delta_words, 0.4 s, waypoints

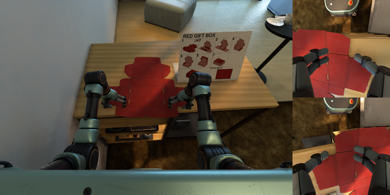R 178 677 371, -23 97 -2, -97 -23 2, 60, tips 0 -40 138, 12 37 139, -12 37 139. L -166 677 376, 23 97 -3, -97 23 1, 60, tips 0 40 138, 12 -38 138, -12 -38 138. Base. Head 0 57. Camera 1532, 0 84 54, 100 0 0

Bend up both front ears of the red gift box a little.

R right 2 down 2 near 13 tipnear 3 tipright 2 close 1t500500500i500501500m500501500 L left 2 down 2 near 14 tipnear 3 tipleft 2 open 1t500500500i500500500m500500500 B500500500
